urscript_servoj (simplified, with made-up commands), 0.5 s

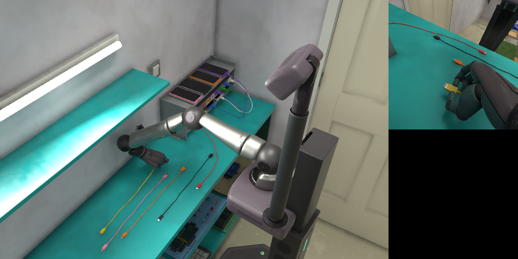R joints -3 84 38 44 122 -104 23, 601 43 829, 15 -41 -90, -94 -34 0, 4, tips 18 33 106, 18 60 108, 7 44 63, -10 41 57, -22 41 51. Torso joints 725. Base. Camera -342 1022 2165, 46 -61 -64, -79 -61 1
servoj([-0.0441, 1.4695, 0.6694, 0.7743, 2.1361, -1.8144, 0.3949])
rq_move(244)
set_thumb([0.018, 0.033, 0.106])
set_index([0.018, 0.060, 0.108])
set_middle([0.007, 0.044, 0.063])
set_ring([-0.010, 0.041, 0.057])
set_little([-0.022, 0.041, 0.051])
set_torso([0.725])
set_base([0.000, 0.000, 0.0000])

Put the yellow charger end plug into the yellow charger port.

servoj([0.0549, 1.3154, 0.6373, 1.0366, 1.9675, -1.6597, 0.1719])
rq_move(255)
set_thumb([0.019, 0.038, 0.104])
set_index([0.019, 0.054, 0.105])
set_middle([0.007, 0.045, 0.063])
set_ring([-0.010, 0.044, 0.055])
set_little([-0.021, 0.042, 0.051])
